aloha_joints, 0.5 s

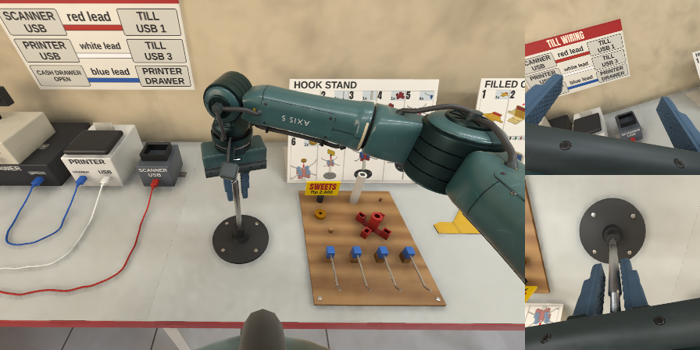R joints 85 3 -85 74 -96 93 -124, 479 53 165, 1 1 -100, -25 97 1, 19. L joints 22 36 45 143 -115 89 -19, 387 362 446, 98 -18 -7, -19 -88 -44, 110. Torso joints 408. Base. Head 0 42. Camera 113 0 543, 74 0 -67, 0 -100 0
[0.378, 0.626, 0.782, 2.503, -2.011, 1.555, -0.334, 1.00, 1.484, 0.053, -1.482, 1.293, -1.679, 1.617, -2.163, 0.18, 0.408, 0.000, 0.000, 0.000, 0.001, 0.733]

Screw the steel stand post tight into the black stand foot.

[0.377, 0.626, 0.782, 2.503, -2.011, 1.555, -0.334, 1.00, 1.492, 0.058, -1.495, 1.302, -1.670, 1.601, -2.585, 0.18, 0.408, 0.000, 0.000, 0.000, 0.003, 0.731]
